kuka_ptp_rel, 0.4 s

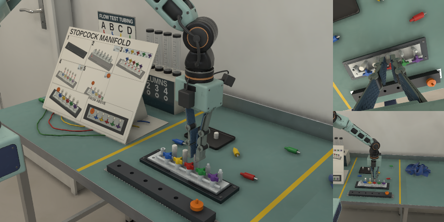R joints 0 46 -42 103 42 47 121, 453 -251 70, 0 1 -100, -6 -100 -1, 12. Torso joints 347. Base. Camera -179 -740 520, 67 62 -40, 68 -73 -1

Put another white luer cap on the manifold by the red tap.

PTP_REL {A1 -0.94, A2 0.72, A3 -1.55, A4 0.09, A5 1.89, A6 0.73, A7 7.48}
GRIP(0.2)
